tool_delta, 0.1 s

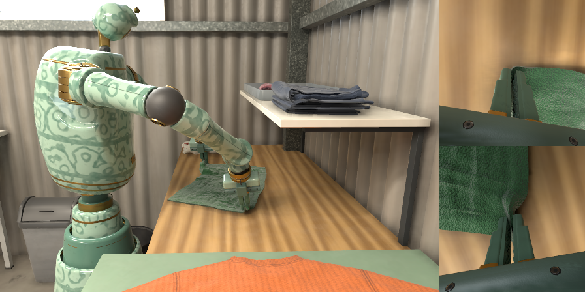R 85 440 1006, 16 94 31, 99 -14 -9, 5. L -69 440 1539, 11 93 35, 98 -5 -17, 5. Base. Camera 1229, 0 23 97, 100 0 0

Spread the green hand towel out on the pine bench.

R504515504499500496502 L488475495504498491495 B500500500
